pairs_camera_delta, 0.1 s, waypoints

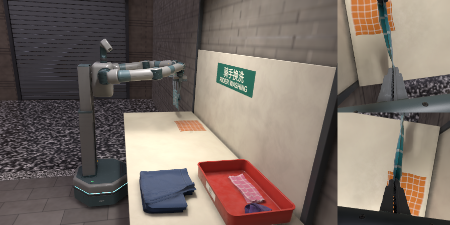R 97 -196 2312, -7 91 40, 98 -2 20, 3. L 58 -251 2492, -2 99 17, -98 2 -20, 3. Base. Camera 775, 4 -96 -29

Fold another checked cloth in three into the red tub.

R: position x=+10 y=-8 z=-48 rotation rx=-0.3 ry=+3.4 rz=+0.6 grip=-1 | L: position x=+11 y=-8 z=-47 rotation rx=+0.0 ry=+3.2 rz=+0.9 grip=+2 | base forward=+0 left=+0 turn_left=+0.0
